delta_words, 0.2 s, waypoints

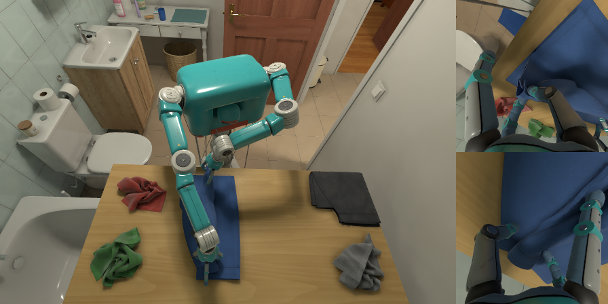R -39 1016 157, 0 99 -14, 100 0 -3, 56, tips 0 -35 123, 94 0 111, 0 35 123, -96 0 109. L -50 930 531, -31 95 0, 95 31 -3, 0, tips 0 -1 120, 75 0 122, 0 -14 121, -75 0 122. Base. Camera 1881, 4 82 57, 100 -4 0

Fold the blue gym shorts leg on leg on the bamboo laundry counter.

R left 14 down 1 near 1 tipaway 1 close 1t500499500i503500497m500500500r499500500 L down 1t500474473i500500500m500540459r501500500 B500500500
